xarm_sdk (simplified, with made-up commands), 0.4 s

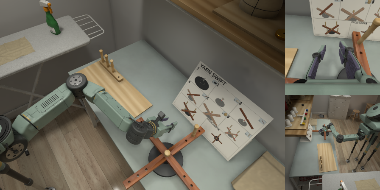R 781 -398 114, 80 -14 -58, -16 -99 2, 40. Base. Camera 322 -614 983, 46 39 -80, 65 -76 0
arm.set_servo_cartesian([781.2, -398.2, 114.4, 177.7, -54.8, -7.3])
arm.set_gripper_position(286)
base.move(0.0, 0.0, 0.0)

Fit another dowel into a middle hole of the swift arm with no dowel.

arm.set_servo_cartesian([790.3, -293.7, 113.1, 178.5, -54.3, -5.0])
base.move(-0.1, 0.0, 0.0)
